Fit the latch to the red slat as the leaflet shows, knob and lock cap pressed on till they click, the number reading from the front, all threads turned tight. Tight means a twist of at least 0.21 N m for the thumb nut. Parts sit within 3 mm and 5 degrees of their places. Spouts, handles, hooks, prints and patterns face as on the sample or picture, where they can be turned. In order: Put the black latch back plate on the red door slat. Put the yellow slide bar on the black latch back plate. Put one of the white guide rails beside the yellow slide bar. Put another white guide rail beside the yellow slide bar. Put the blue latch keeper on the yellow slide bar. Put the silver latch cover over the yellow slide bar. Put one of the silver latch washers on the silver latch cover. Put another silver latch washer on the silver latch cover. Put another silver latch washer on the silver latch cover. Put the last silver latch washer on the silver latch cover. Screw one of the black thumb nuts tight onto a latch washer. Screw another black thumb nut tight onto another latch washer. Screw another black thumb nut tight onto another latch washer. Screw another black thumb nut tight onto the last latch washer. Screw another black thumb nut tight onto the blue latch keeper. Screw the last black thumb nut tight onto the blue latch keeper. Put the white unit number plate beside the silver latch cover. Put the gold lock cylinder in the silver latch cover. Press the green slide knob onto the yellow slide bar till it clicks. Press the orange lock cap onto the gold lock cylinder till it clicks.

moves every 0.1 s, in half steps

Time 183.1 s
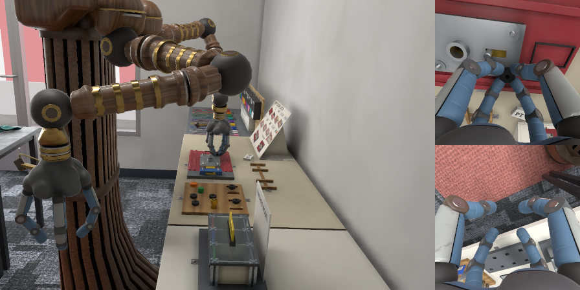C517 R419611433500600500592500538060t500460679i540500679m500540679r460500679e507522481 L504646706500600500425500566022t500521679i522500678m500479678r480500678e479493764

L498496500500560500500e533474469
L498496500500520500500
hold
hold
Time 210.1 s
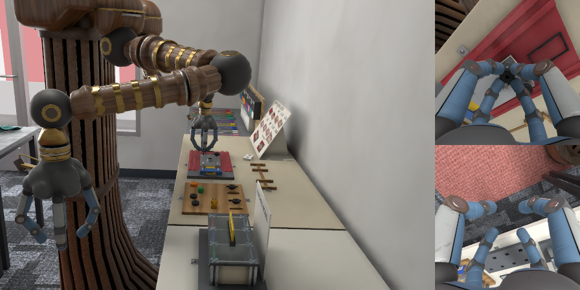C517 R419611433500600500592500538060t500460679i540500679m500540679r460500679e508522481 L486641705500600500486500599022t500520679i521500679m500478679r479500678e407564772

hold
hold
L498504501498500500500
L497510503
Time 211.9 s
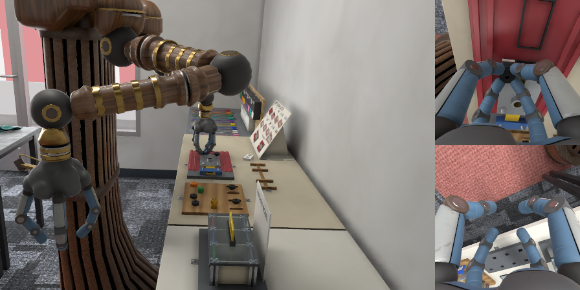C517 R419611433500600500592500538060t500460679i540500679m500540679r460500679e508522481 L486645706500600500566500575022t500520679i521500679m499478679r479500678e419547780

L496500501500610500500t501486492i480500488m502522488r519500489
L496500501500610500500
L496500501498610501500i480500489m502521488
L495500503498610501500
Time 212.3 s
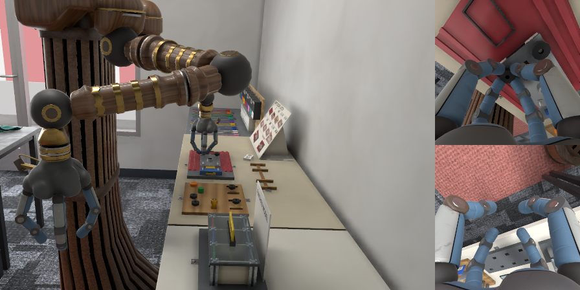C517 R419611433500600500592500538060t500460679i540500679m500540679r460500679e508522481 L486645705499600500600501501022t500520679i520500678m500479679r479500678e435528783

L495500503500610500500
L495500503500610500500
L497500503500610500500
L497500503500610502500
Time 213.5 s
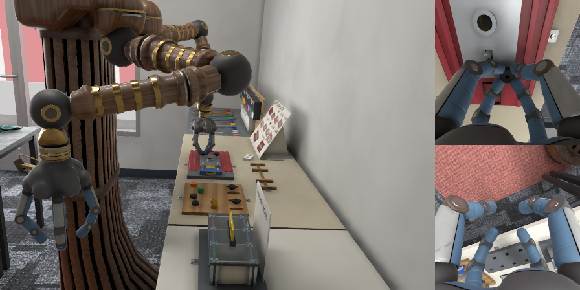C517 R419611433500600500592500538060t500460679i540500679m500540679r460500679e507522481 L486645705501600500430500429022t500521679i521501679m500479679r479500678e469496771

L497500503500596500500e502498499
L497498503502596500500e502500499
L497498503502596500500e502500499
L497500503500594500500e502498499
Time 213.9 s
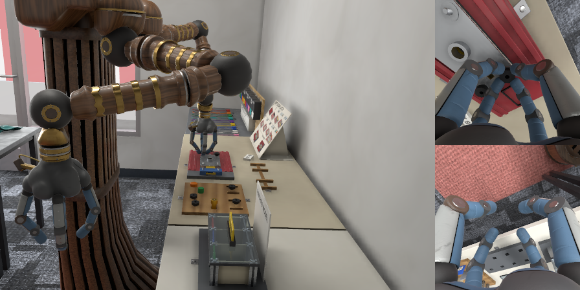C517 R419611433500600500592500538060t500460679i540500679m500540679r460500679e507522481 L486645705501600500400501494022t500520679i521501679m501479679r479500678e469496771

L497498503500594500500e500498500
L497498503500596500500e500502498
L497500503500596500500e502500499
L498498501500594500500e505496497
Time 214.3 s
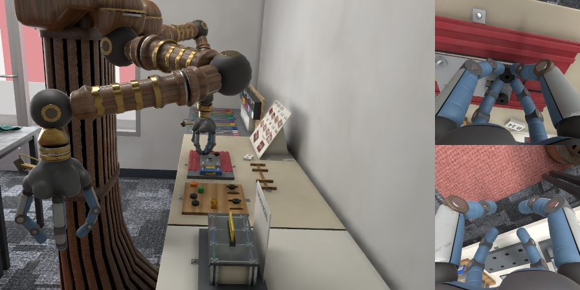C517 R419611433500600500592500538060t500460679i540500679m500540679r460500679e507522481 L486645705500600499421501561022t500520679i521500679m500479679r479500678e468496771

L498498501502588500500e507500496
L498498501502556499500e505502497
L498498501500520498500
hold
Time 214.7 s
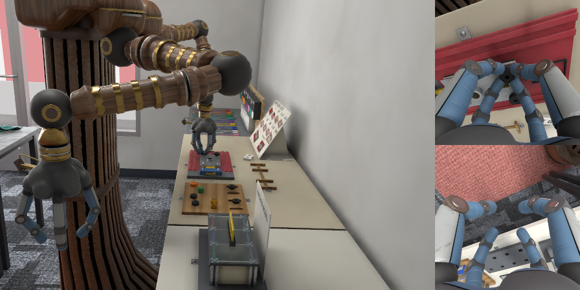C517 R419611433500600500592500538060t500460679i540500679m500540679r460500679e507522481 L486645705501600500446501584022t500520679i521500679m500479679r479500678e469495771

hold
L498496501500498500500t500492496i488500494m500512494r510500495
L498496501500494500500t500499500i499500500m500501500r501500500
L498496500500492500500t500501500i501500500m500499500r499500500
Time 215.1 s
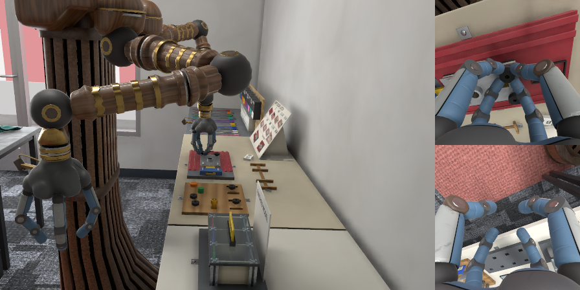C517 R419611433500600500592500538060t500460679i540500679m500540679r460500679e507522481 L486645705500600500444501583024t500521679i522501680m500477680r478499678e469495771

L498496500500490500500t500502500i501500500m500499500r499500500
L498498501500480500500t500502499i501500499m500499499r498500499
L498500501500462500500t500502499i502500499m500498499r498500499e470526519
L498500500500434500500t500506500i506499499m500494499r494501500
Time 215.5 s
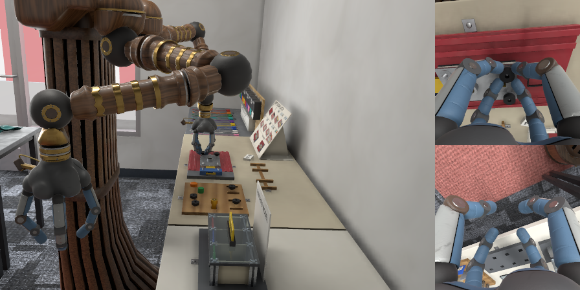C517 R419611433500600500592500538060t500460679i540500679m500540679r460500679e507522481 L486645705500600500426500567029t500524678i524501679m501475679r476499678e465498773

L498500500500408498500
L498500501500398498500m500497500r497500501e423576534
L498500501500396500500r499500501
L498500501500396500500e424578522
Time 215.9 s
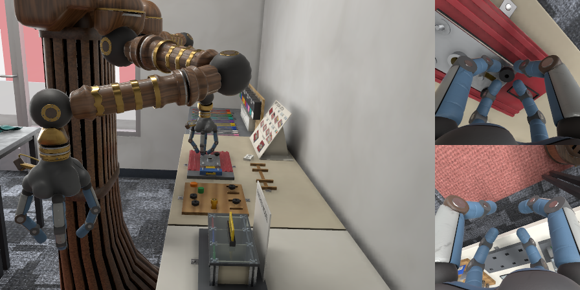C517 R419611433500600500592500538060t500460679i540500679m500540679r460500679e507522481 L486645706500600500400500496038t500529679i529500678m501471679r471500679e449513780

L498500500500396498500
L498500500500396498500e426584508
L498500500500396498500
L500500500500394500500e433586495
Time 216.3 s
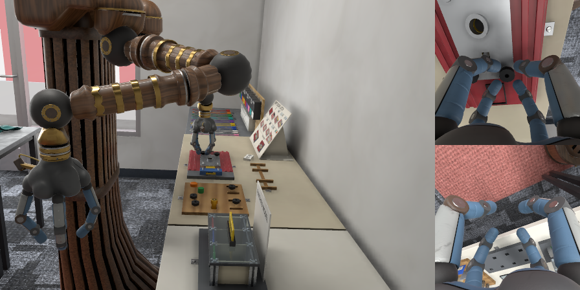C517 R419611433500600500592500538060t500460679i540500679m500540679r460500679e507522481 L486645705500600500426500432038t500529679i529500678m501471679r471500679e432531783

L498500500500396500500
L498500500502396500500e438586484
L498500500502396499500
L498500500502396499500e441588471
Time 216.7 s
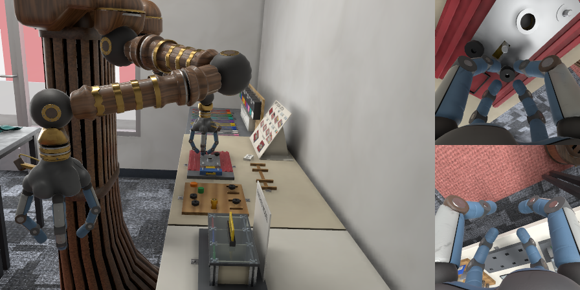C517 R419611433500600500592500538060t500460679i540500679m500540679r460500679e508522481 L486645705500600500508500400038t500529679i529500678m501471679r471500679e418549779

L498500501500396500500
L500500500500396500500e447590456
L500500500502396500500
L498500500502396500500e455588443
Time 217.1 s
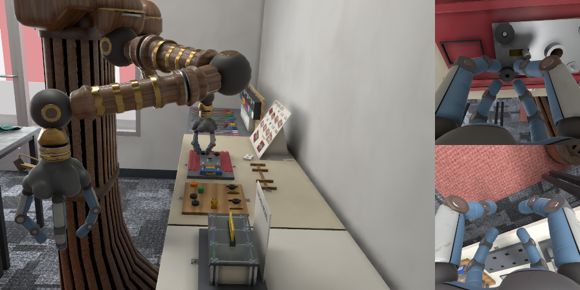C517 R419611433500600500592500538060t500460679i540500679m500540679r460500679e508522481 L486645705499600500577500436038t500529679i529500678m501471679r471500679e405569770

L498500501502396499500
L498500500502400500500e463582433
L498500500502404500500e478560449
L498500500502406500500e493524480
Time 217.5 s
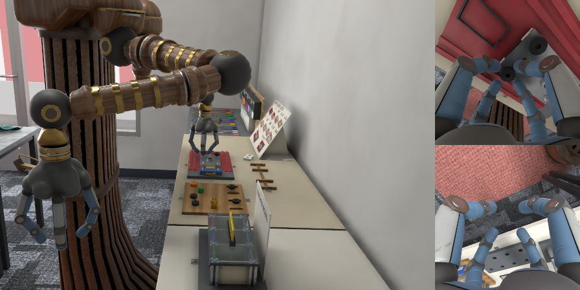C517 R419611433500600500592500538060t500460679i540500679m500540679r460500679e508522481 L486645705499600500600501508038t500529679i529500678m501471679r471500679e396585757

L500500502502408500500e502504499
L500500502500410500500e503498503
L498500501500410500500e503498505
L498500501500410500500e503496503
